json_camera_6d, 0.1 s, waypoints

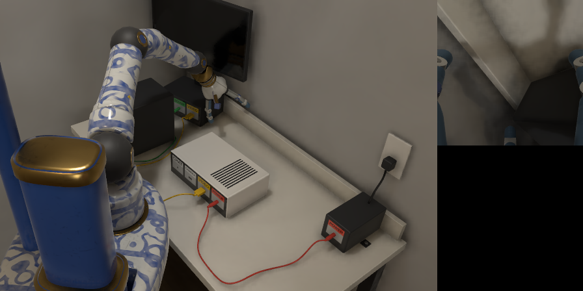R 29 -151 1717, 42 45 79, -86 -9 50, 142, tips 0 -82 147, 71 41 146, -71 41 146. Base. Camera 1000, 4 -79 -61
{"arm": {"position": [0.029, -0.151, 1.717], "rotation": [-0.301, 0.889, -0.346, -0.858, -0.095, 0.504], "gripper": 0.142, "thumb": [0.000, -0.082, 0.147], "index": [0.071, 0.041, 0.146], "middle": [-0.071, 0.041, 0.146]}, "base": [0.000, 0.000, 0.000]}

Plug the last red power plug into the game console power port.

{"arm": {"position": [0.025, -0.140, 1.727], "rotation": [-0.298, 0.856, -0.423, -0.878, -0.072, 0.472], "gripper": 0.142, "thumb": [0.000, -0.081, 0.147], "index": [0.071, 0.041, 0.146], "middle": [-0.071, 0.041, 0.147]}, "base": [0.000, 0.000, 0.000]}
